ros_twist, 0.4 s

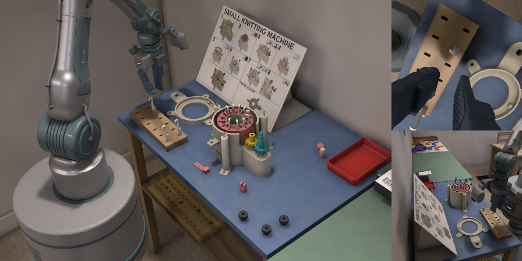R 431 207 143, 1 -1 -100, 99 16 1, 23. Base. Camera -309 -1098 1160, 43 64 -63, 79 -61 -8

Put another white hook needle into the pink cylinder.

twist: {linear: {x: -0.019, y: 0.066, z: -0.065}, angular: {x: 0.00, y: 0.00, z: -0.37}}
gripper: {position: 0.023}
cmd_vel: {linear: {x: 0.000, y: 0.000}, angular: {z: 0.000}}
